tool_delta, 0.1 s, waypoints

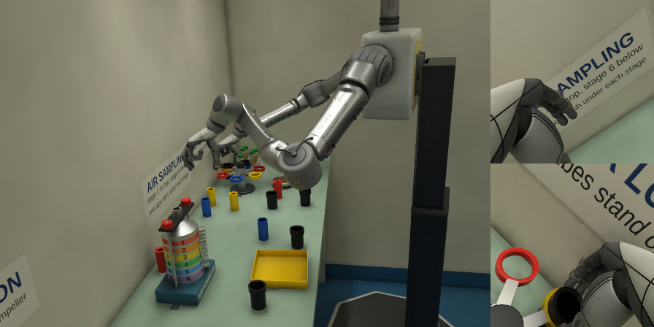R -136 657 1859, 0 100 0, -100 0 2, 45, tips 13 19 135, 26 80 136, 7 79 135, -11 47 60. L -181 474 1345, 0 100 0, 97 0 -22, 72, tips 11 -7 134, 26 -95 135, 7 -95 135, -11 -43 71. Base. Camera 1589, -3 33 94, 100 8 0

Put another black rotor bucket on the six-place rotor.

R491486473500500500511t499494499i500508500m500508500r500499503 L577549551500500525501t500500500i500500500m500500500r500499500 B500500500
